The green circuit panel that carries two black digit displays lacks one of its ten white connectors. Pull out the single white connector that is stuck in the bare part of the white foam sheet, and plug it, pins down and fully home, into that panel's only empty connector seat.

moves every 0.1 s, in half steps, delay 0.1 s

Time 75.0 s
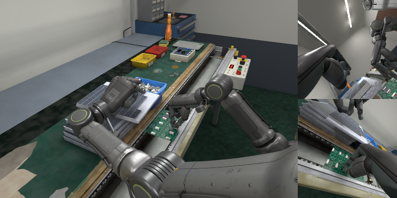C531 R528634423492599506419490558000t515552647i521563650m508552582r488549573l475547566e615626367 L494598425551537578459590484000t525447595i520443648m507448589r488452579l474454572e508595323

R502534506t506522491m500500499r500500499
R500528504t506523491i504473488r500500499
R500520504t505524490i503472487m500500499
R502510504t506525489i504471486
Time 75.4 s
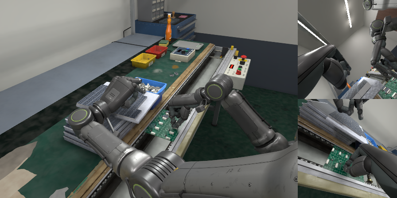C531 R528634423492599506419490558000t515552647i521563650m508552581r488549572l474548565e615626368 L494598425551537578459590484000t525447595i520443648m507448589r488452579l474454572e508595323

R504502504t507527488i506470486m500500499r500500499l501501499
R504494504i505469485
R504484504t506529487i505468485
R504472502t507530486i506467484m500500499r500501499
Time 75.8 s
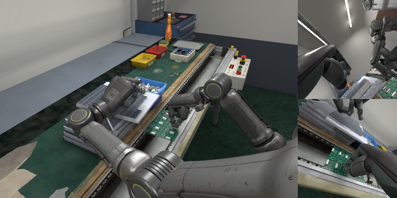C531 R528634423493600505419491558000t515552648i520562650m508552580r488549571l475548564e614627368 L494598425551537577459590484000t525447595i520443648m507448589r488452579l474454572e509596323

R502464502t507531486i506466483
R502464500t508532485i506467483l500500499
R500472500t505500500i500498499m500500503r500499502l500499502
Rt505501500i500497499m500500505r500499504l500499504
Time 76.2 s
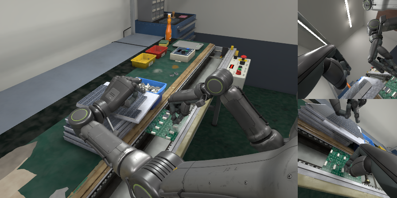C531 R528630424493600505419491558000t513552647i520561649m508552579r488550571l475549564e613627371 L494598426551537577459590484000t525447595i520443648m507448589r488452579l474454572e509596323

R502490498t506516494i503482493
Rt507530487i506469486m499500500r499500500l501500500
Rt506527488i504472487m500500497r499500498
Rt504508497i500491497m500500496r500500497l501501497
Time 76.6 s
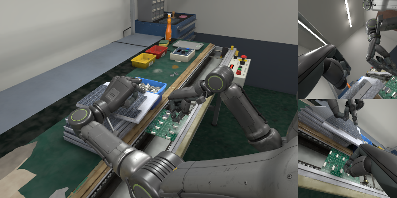C531 R528628424493600505419491558000t513552647i521560649m507552583r488549574l475547567e612627372 L494598426551537577459590484000t525447595i520443648m507448589r488452579l474454572e509596323

Rt505498500i500502500m500500499r500500499l500500499
Rt505501500i501499500m500500502r500500501l500500501
Rt504503499r500500502l500499502
Rt503503499i500501500m500500503r500500503l501499502
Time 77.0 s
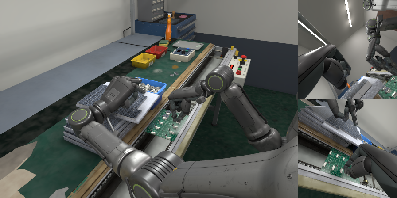C531 R528628424493600505419491558000t514548648i521560649m507552581r488549572l474548566e612627372 L494598425551537577459590484000t525447595i520443648m507448589r488452579l474454572e509596323

Rt503504498i500498499r500500501
Ri500497499m500500499l501500500
R500502498500498500500t503502499i501498499m500500499
R498506498498492498500t502498500i500501500m500500502r500500501l500500501
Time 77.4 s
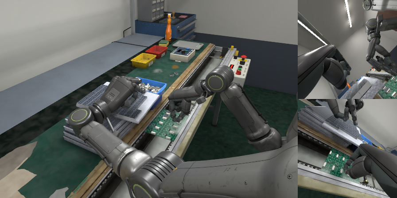C531 R528628424493600505419491558000t515550647i521562650m508552583r488549574l475547567e612627372 L494598425551537577459590484000t525447595i520443648m507448589r488452579l474454572e509596323

R498512500496486496500t502494500i499506500m500500505r500500502l500500502
R498516500496482494500t502493501i499507501m500500505r500500502
R498518500496482494500t501496501r500500502l500500502
R498518500496486494500i499502500r500500502l500500502
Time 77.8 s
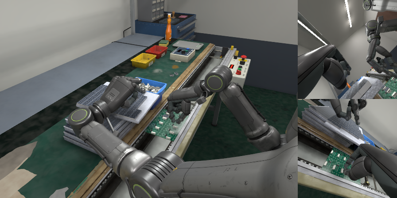C531 R528629424494600504416493554000t517545647i521567650m508552587r488549576l475547569e613627377 L494598426551537577459590484000t525447595i520443648m507448589r488452579l474454572e509596323

R500514498498490496500i499499499
R500512498t501501500r500499501
hold
hold
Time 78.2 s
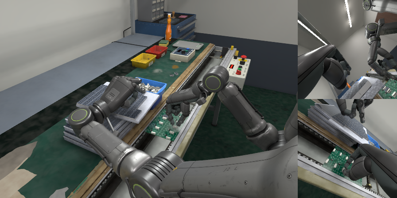C531 R528632424497600502412496548000t517543648i520567649m508552588r488548578l474547571e615628381 L494598426551537577459590484000t525447595i520443648m507448589r488452579l474454572e509596323

hold
Rt500501500i499499500
hold
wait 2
R502500498502500504500
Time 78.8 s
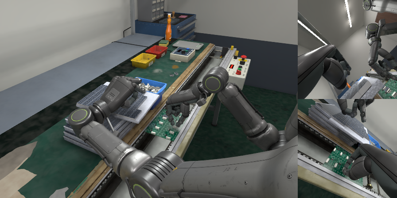C531 R528633424497600502412496548000t518545648i519567649m508552588r488548578l474547571e615628381 L494598426551537577459590484000t525447595i520443648m507448589r488452579l474454572e509596323

R504502498504500506500
R504504498
R502506498
R502506498
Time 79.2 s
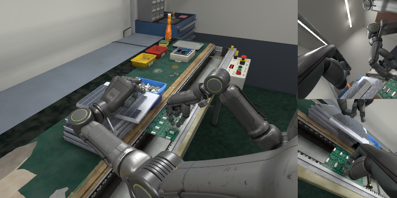C531 R528633424494600503412493547000t518545648i519567649m508552588r488548578l474547571e617628379 L494598426551537577459590484000t525447595i520443648m507448589r488452579l474454572e509596323

R500506498
R500506496
R500508496
R500510496
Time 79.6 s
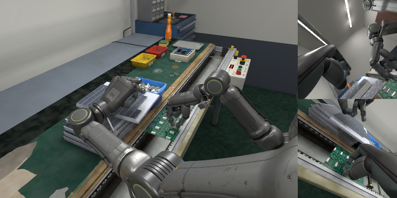C531 R528634424494600503412493547000t518545648i519567649m508552588r488548578l474547571e617628378 L494598426551537577459590484000t525447595i520443648m507448589r488452579l474454572e509596323

R500510498t500500501
R500514498
Rt501499501
R500516500
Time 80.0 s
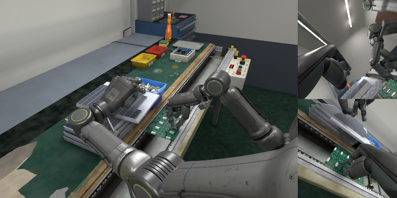C531 R528634424494600504412493547000t517546648i519567649m508552588r488548578l474547571e617628378 L494598425551537577459590484000t525447595i520443648m507448589r488452579l474454572e509596323

R500516500
hold
Rt501498501
hold
Rt502497501
hold
R500512498
R500508498
R500506498
R500502498
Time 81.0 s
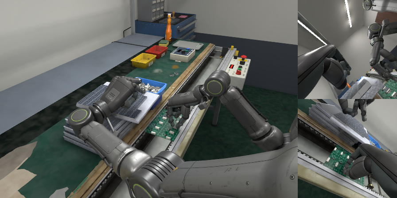C531 R528634424494600504412493547000t517545648i519567649m508552588r488548578l474547571e617628378 L494598425551537577459590484000t525447595i520443648m507448589r488452579l474454572e509595323

R500500498
R502498498
R502496498
R502492498t502498500
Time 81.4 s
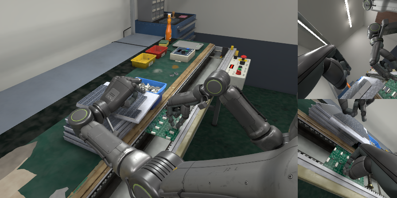C531 R528634424494600504412493547000t518545648i519567649m508552588r488548578l474547571e617628378 L494598426551537577459590484000t525447595i520443648m507448589r488452579l474454572e509596323

R502488498
R502480498500500502500
R502472502504500506500t499501500
R503464508505500510500
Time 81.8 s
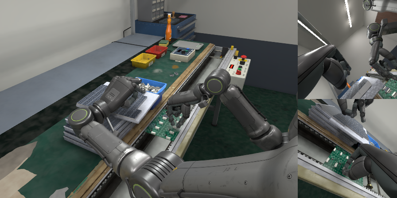C531 R528633424494600503412493547000t520543648i519567649m508552588r488548578l474547571e617628379 L494598426551537577459590484000t525447595i520443648m507448589r488452579l474454572e509596323

R505462512
R505466512t499501500
R503476508
hold
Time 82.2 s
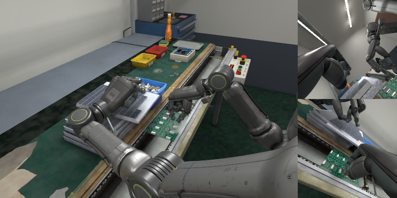C531 R528627426490599506413488547000t518544648i519567649m508552588r488548578l474547571e618628382 L494598426551537577459590484000t525447595i520443648m507448589r488452579l474454572e509596323

hold
R500496498
hold
hold
